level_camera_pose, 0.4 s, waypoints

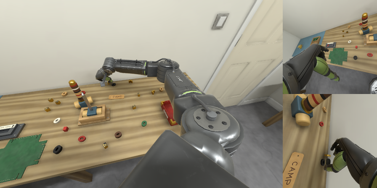R -245 469 585, 11 91 41, -97 0 26, 20, tips 17 22 107, 17 72 108, 6 43 74, -10 40 66, -21 39 60. L -416 232 62, 0 100 0, 74 0 -67, 72, tips 15 12 123, 15 -106 124, 6 -44 74, -10 -40 66, -21 -39 59. Base. Head -48 45. Camera 553, 0 71 70, 100 0 0
R439617396511591541403500526020t500500500i500500500m500500500r500500500l500500500 L396558266500600500574500433072t500500500i500500500m500500500r500500500l500500500 B500500500 E500500

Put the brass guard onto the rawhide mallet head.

R434632415497579561400500494020
